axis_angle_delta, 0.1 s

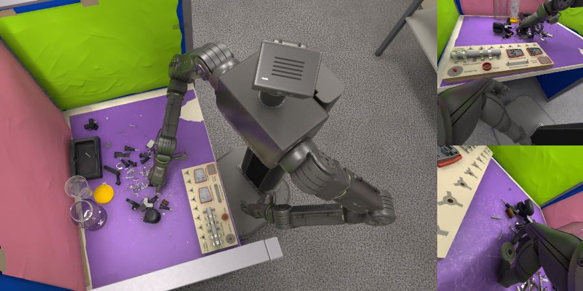R 370 -162 -2, 9 -12 -99, 79 61 -1, 22, tips 13 16 90, 13 65 91, 5 36 62, -8 34 55, -18 33 49. L 120 127 41, -48 -49 -73, -88 30 38, 81, tips 13 10 103, 18 -89 104, 3 -90 105, -11 -90 102, -24 -88 86. Base. Camera 457 249 1385, -25 -26 -93, -79 61 4

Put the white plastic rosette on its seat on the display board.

right position: 0.0 0.0 0.0; gripper: 1.9; thumb: 0.0 0.2 -0.1; index: 0.0 -0.4 0.0; middle: 0.0 0.0 -0.3; ring: 0.0 0.0 -0.2; little: 0.1 0.0 -0.2
left position: 0.0 0.0 0.0
base: 0.0 0.0 0.0
